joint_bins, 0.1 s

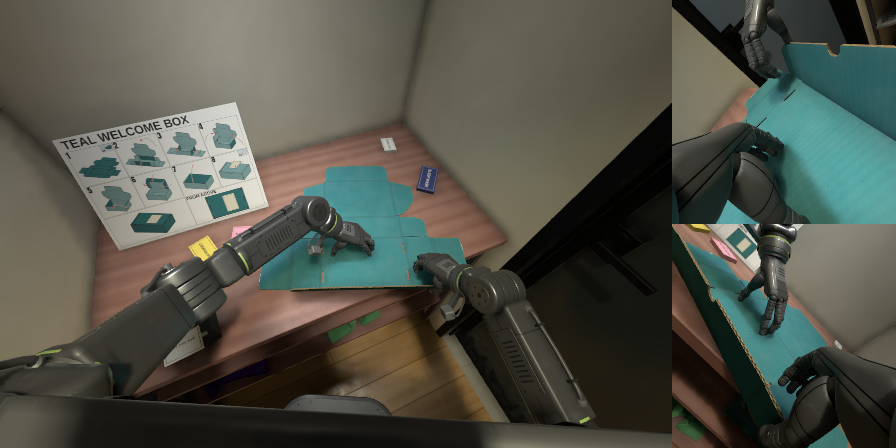R joints -11 26 -9 113 33 -54 -14, 424 -197 869, 9 5 -99, 87 48 11, 45, tips 12 11 105, 18 68 106, 3 68 105, -10 68 102, -23 70 92. L joints 40 11 -57 60 71 -56 -59, 508 -20 834, 1 -2 -100, -8 100 -2, 81, tips 13 10 103, 18 -89 104, 3 -90 105, -11 -90 102, -24 -88 86. Torso joints 844. Base. Head 3 54. Camera 123 3 1505, 58 3 -81, 5 -100 0

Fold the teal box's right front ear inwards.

139 132 122 121 136 123 121 160 128 128 128 128 128 128 128 128 128 128 128 128 128 128 128 128 128 128 128 128 128 128 231 128 128 128 128 128 128 128 128 128 128 128 128 128 128 128 128 128 128 128 128 128
